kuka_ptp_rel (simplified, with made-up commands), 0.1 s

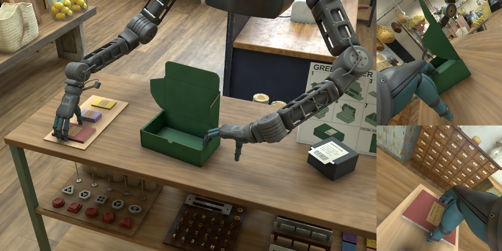R joints 22 24 -8 62 -142 48 158, 628 -388 862, 1 -1 -100, 98 20 1, 90, tips 15 -5 124, 21 101 125, 4 98 125, -12 100 122. L joints 28 46 -52 82 113 -54 -89, 473 171 907, 4 -33 -94, -6 94 -33, 96, tips 16 12 123, 21 -104 125, 4 -105 125, -13 -107 122. Torso joints 510. Base. Camera 1488 665 1776, -70 -44 -57, -53 85 1

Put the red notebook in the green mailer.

R: GRIP(81.5)
R: SET_thumb({thumb_x 0.2, thumb_y 8.2, thumb_z 0.8})
R: SET_index({index_x 0.1, index_y -5.3, index_z 1.0})
R: SET_middle({middle_x 0.0, middle_y 2.8, middle_z 0.3})
L: GRIP(87.2)
